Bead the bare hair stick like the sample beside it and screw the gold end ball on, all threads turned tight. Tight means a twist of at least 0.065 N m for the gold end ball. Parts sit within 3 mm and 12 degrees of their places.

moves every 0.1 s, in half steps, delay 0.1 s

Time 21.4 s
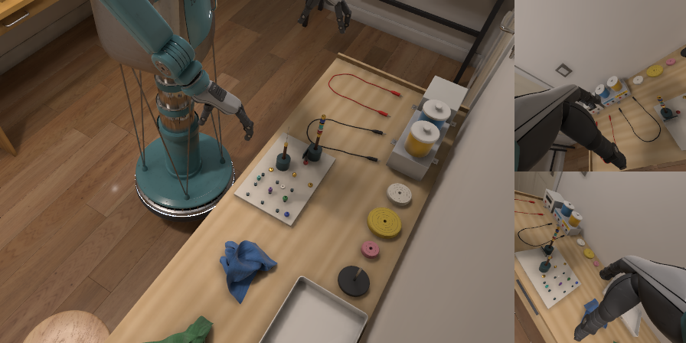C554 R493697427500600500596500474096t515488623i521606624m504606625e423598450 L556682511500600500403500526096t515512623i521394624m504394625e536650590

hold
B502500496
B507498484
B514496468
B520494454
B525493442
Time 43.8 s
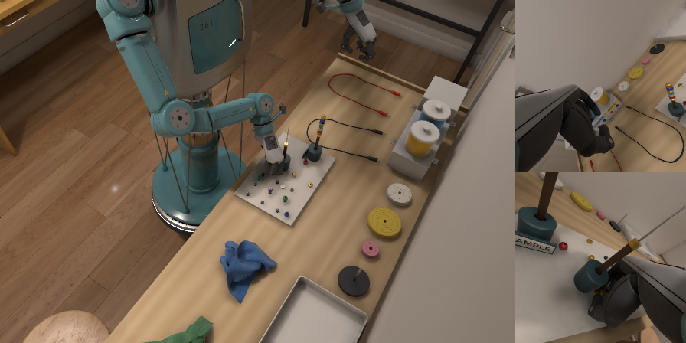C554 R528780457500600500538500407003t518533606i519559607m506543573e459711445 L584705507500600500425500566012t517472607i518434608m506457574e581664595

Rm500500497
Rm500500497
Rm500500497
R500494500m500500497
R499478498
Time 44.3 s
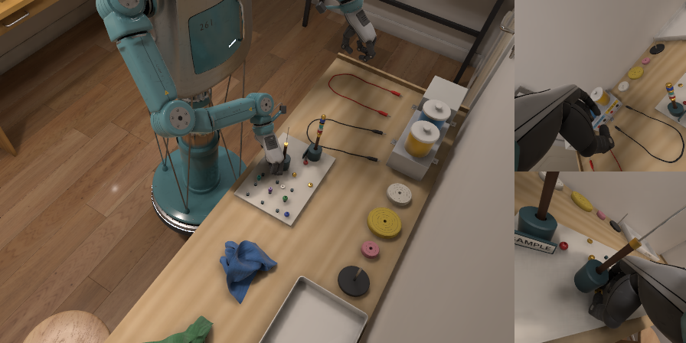C554 R528779458500600500538500407002t518534606i518559607m507543568e458711444 L584705507500600500425500566012t517472607i518434608m506457574e581664595

R501452497500496500500m500500497
R500428500500486500500
R500414500500478500500e493464456
R500410500500470500500e493456452
R500414500500466500500e489456454
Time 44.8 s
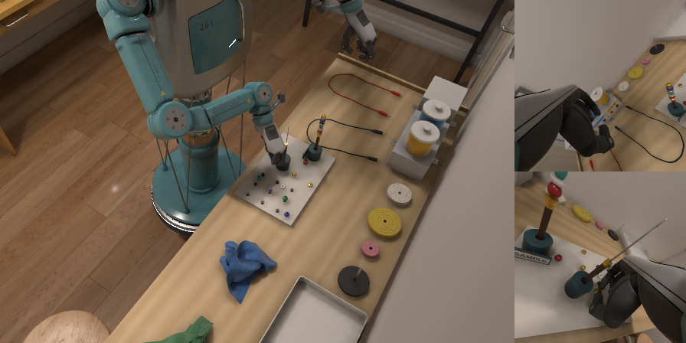C554 R528763457500600500548500412002t518534606i518559608m507543565e457704436 L584705507500600500425500566012t517472607i518434608m506457574e581664595

R500418500500464500500e489456458
R503420501501464502500
R505418502501464502500t501501500i501496498m500501500
R513420502500466500500
R522422502500470500500
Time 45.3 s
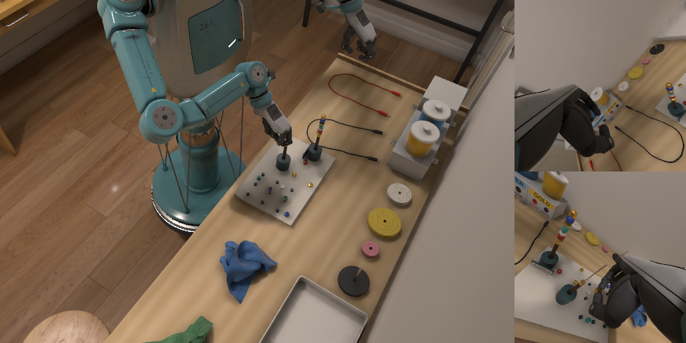C554 R529743458500600500572500430002t518534606i518559608m507543565e455695427 L584705507500600500425500566012t517472607i518434608m506457574e581664595

R530436505500476500500e519458485
R531458504500484500500
R524480503
R513492502502498499500
hold
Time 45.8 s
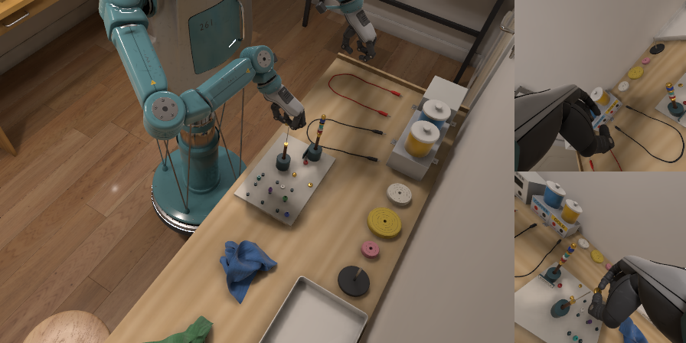C554 R536729459500600500584500445003t519533606i519558608m507544565e459686425 L584705507500600500425500566012t517472607i518434608m506457574e581664595

hold
hold
R501506502
R502510504
R502512504
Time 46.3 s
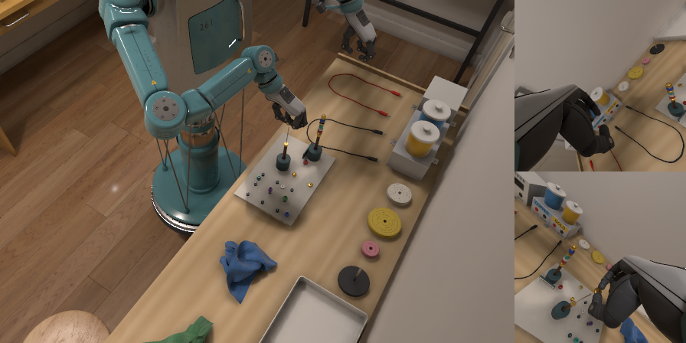C554 R536730459501600500584500445003t519533606i519558608m507544565e459687425 L584705507500600500425500566012t517472607i518434608m506457574e581664595

R501512502
R501512502
R501510502
R500510500
R500512500
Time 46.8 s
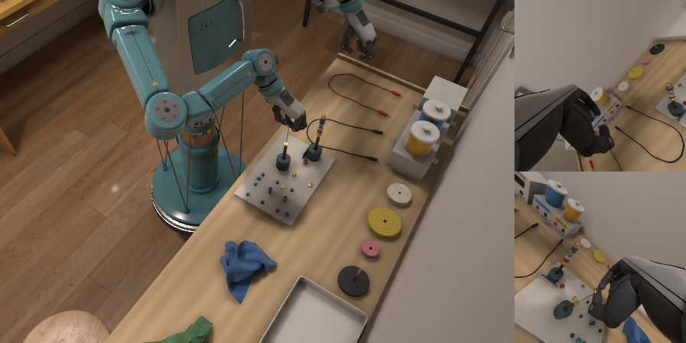C554 R536733459501600500584500445003t519533606i519558608m507544565e459688426 L584705507500600500425500566012t517472607i518434608m506457574e581664595

R500516500
R500520500
R500528500
R500536500
R500542500
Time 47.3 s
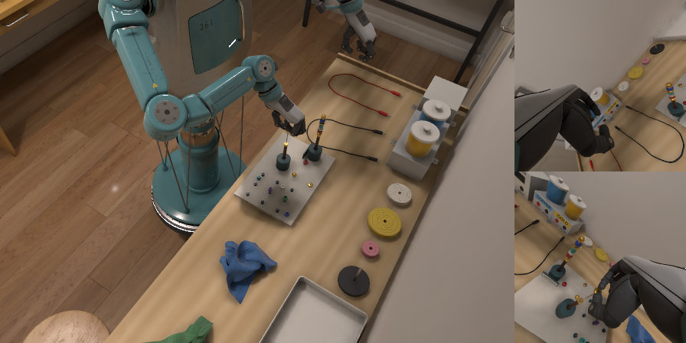C554 R536738459500600500584500445003t519533606i519558608m507544565e458691426 L584705507500600500425500566012t517472607i518434608m506457574e581664595

R500542500
R500542500
R500540500e498510505
R500532500
R500522500500500500500t499502499i500497499
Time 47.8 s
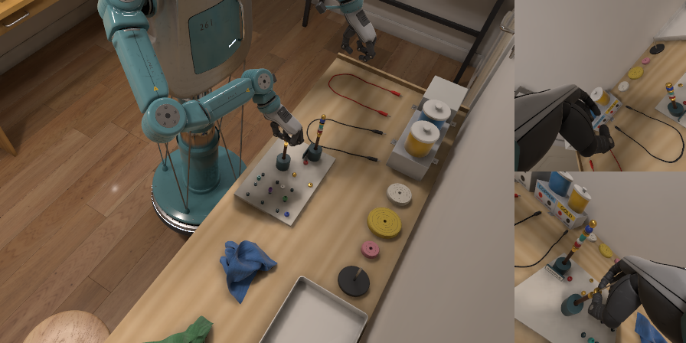C554 R536750459500600500584500445003t519533606i519558608m507544565e457695428 L584705507500600500425500566012t517472607i518434608m506457574e581664595

R498512501t500501500i500499500
R500504500t500499500i500501500
Rt500498500
Rt500497501i500503500
Rt500496500i499505500m500500501
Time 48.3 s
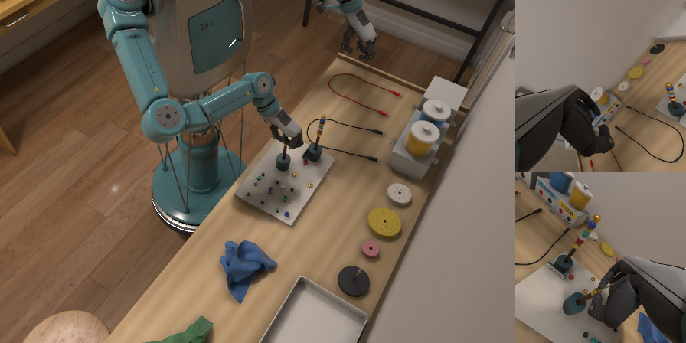C554 R536751459500600500584500445005t518532606i518559608m507544565e456696429 L584705507500600500425500566012t517472607i518434608m506457574e581664595

Rt500496500i499506500m500499505
Ri499505500m500500506
Rt499499500m500500506
Rm500500505
hold
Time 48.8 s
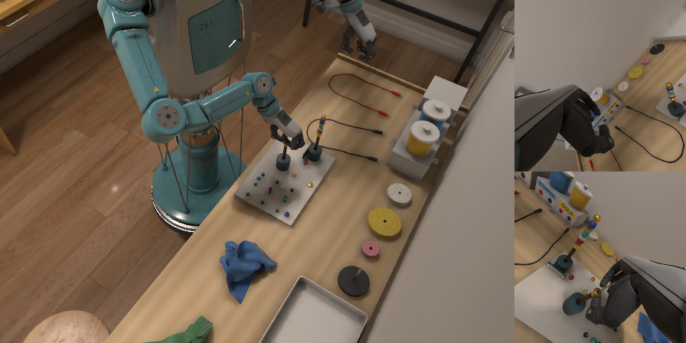C554 R536751459500600500584500445012t518528607i517566608m507544572e456696429 L584705507500600500425500566012t517472607i518434608m506457574e581664595

hold
R500482500
R500462500m500500501
R500436500
R500420500
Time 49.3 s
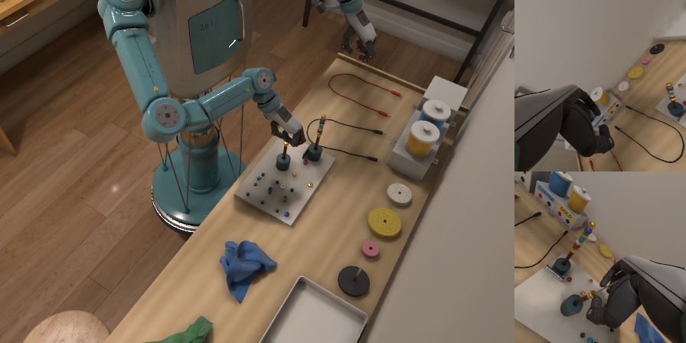C554 R536744459501600500584500445012t517528607i517566608m507543574e457693427 L584705507500600500425500566012t517472607i518434608m506457574e581664595

R503420501e516462487
R507436501
R525466505499500503500
R543498509497502504500
R560530511496504502500
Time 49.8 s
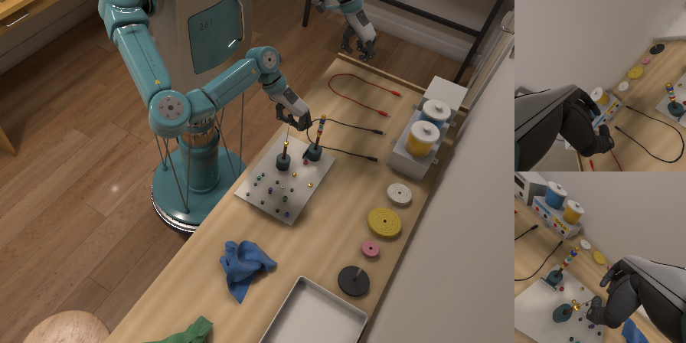C554 R541731460499600499583500445012t517528607i517566608m507543574e464687428 L584705507500600500425500566012t517472607i518434608m506457574e581663595

R567556512495504503500
R557576511495504503500
R540590508493506504500e533528546
R521600505493506504500e522532543
R508604503495506503500e511538542
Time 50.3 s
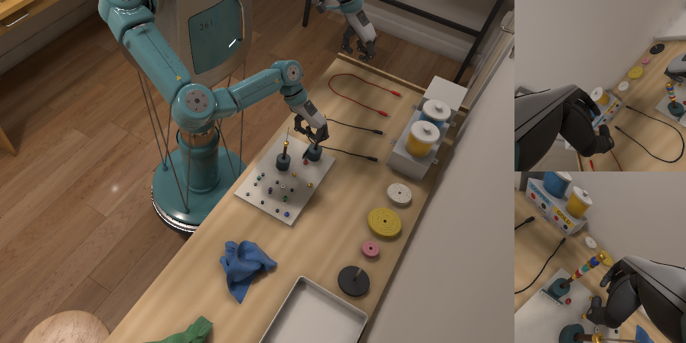C554 R554751463495600494581501441012t517528607i517566608m507543574e474694440 L584705507500600500425500566012t517472607i518434608m506457574e581664595

R503602501496504502500e505538540
R501594502496502502500
R500572500
R500548500
R500524500
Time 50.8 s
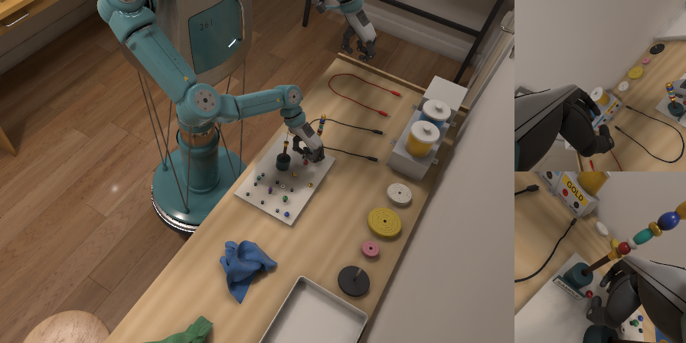C554 R554772463493599492579501439012t517528607i517566608m507543574e475702449 L584705507500600500425500566012t517472607i518434608m506457574e581663595

R500508500
hold
hold
R499510498
R500518496
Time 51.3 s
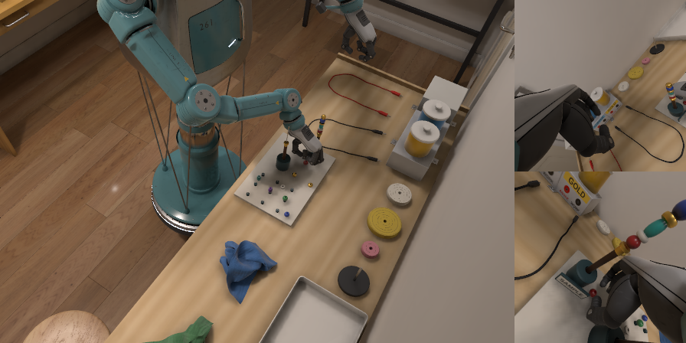C554 R554774462493599492579501439012t517528607i517566608m507543574e475703450 L584705507500600500425500566012t517472607i518434608m506457574e581663595

R500522496
R500520496
R499516498
R499510498
hold
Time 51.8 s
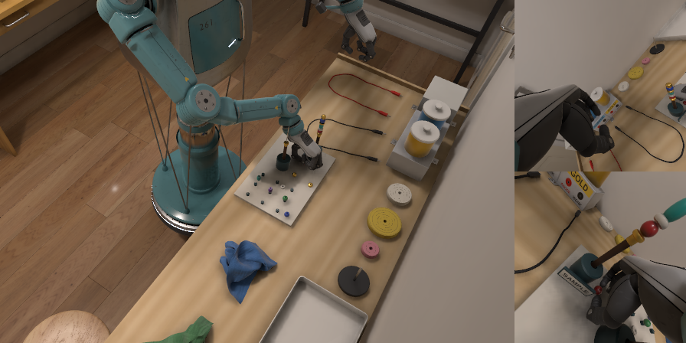C554 R554778462493599492579501439012t517528607i517566608m507543574e475704451 L584705507500600500425500566012t517472607i518434608m506457574e581663595

hold
Rt500503500i500497500
Rt500505500i500495500
hold
Ri500495500
Ri500495500
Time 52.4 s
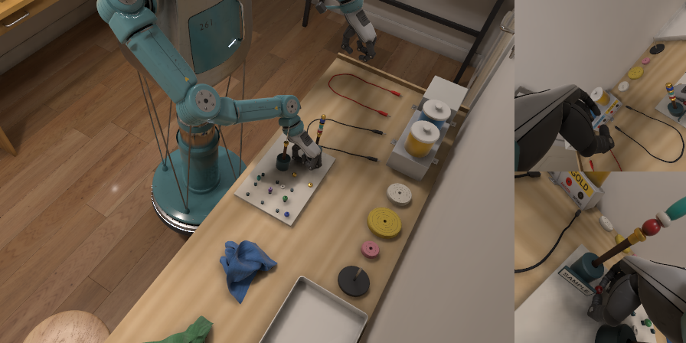C554 R554779462493599492579501439005t517532607i518561608m507543574e475704451 L584705507500600500425500566012t517472607i518434608m506457574e581663595

Rt500501500i500495500
Rt500499499i500499499
Rt500500499i500499499m500500498
Rm500500497
Rt501502499i501497499m500500497
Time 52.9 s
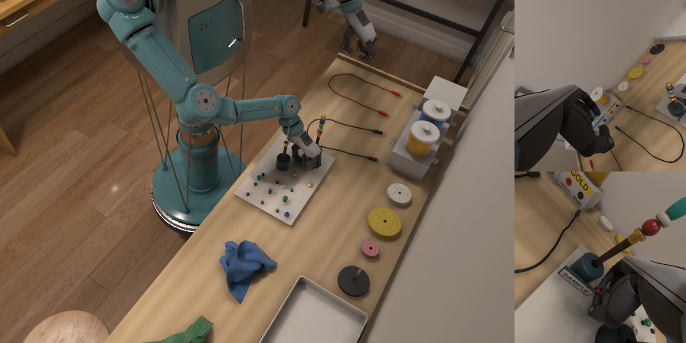C554 R554779462493599492579501439004t517532606i518559608m507543573e475704451 L584705507500600500425500566012t517472607i518434608m506457574e581663595

Rm500500497
Rm500500497
Rt500502500
R500498500
R500482500
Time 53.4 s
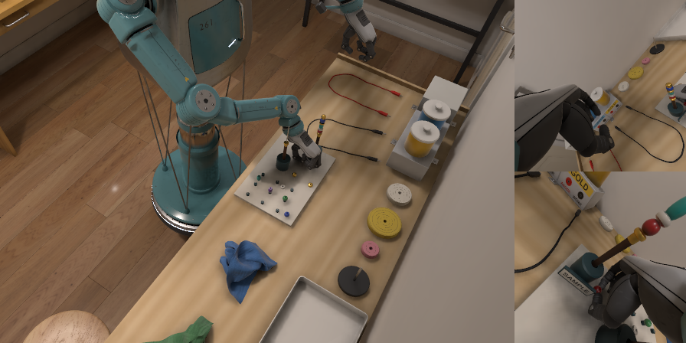C554 R554779462493599492579501439002t518533606i519558608m507543569e475704451 L584705507500600500425500566012t517472607i518434608m506457574e581663595

R500462500t500502499
R500434500e502474470
R500412500498496501500e502462461
R500400500498494501500e501458459
R500396500500492500500t500502499i500497499m500500499e500458462
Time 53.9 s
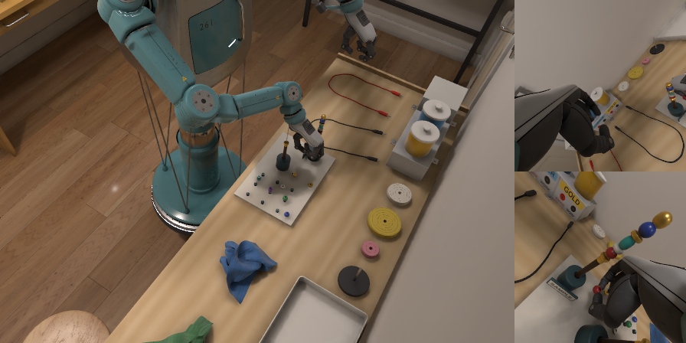C554 R554760462494599491581500441002t518534606i519558608m507543569e475697443 L584705507500600500425500566012t517472607i518434608m506457574e581663595

R496394500500492500500m500501498e500456462
R490396498500492500500e497454463
R478408496501492502500i500497499
R461422491501492502500
R442442488498492501500
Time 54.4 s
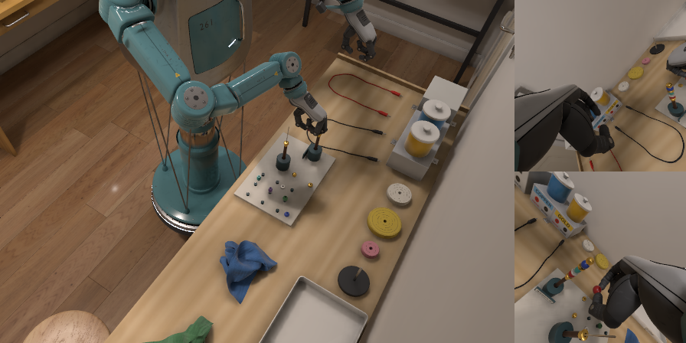C554 R550737461495599491585500447002t518534606i518557608m507544567e474688435 L584705507500600500425500566012t517472607i518434608m506457574e581663595

R433460488498494501500
R440476489
R457488491501498502500
R477498494
hold
